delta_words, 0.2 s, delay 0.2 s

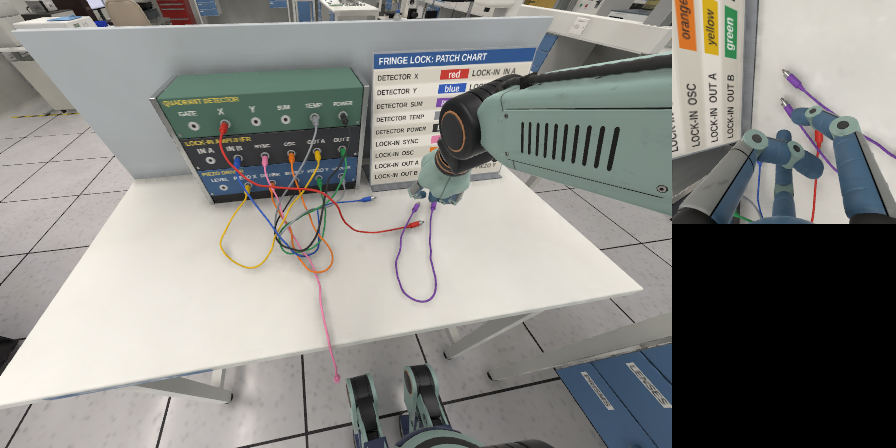R 215 332 389, 17 86 49, -24 52 -82, 26, tips 0 28 102, 15 9 146, -15 9 146. Base. Head -9 49. Camera 1276, 0 75 66, 100 0 0

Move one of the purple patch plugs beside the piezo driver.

R left 21 down 16 near 2 tipaway 2 cw 10 tipright 3 close 1t500500501i500500500m500499500 B500500500 E499500
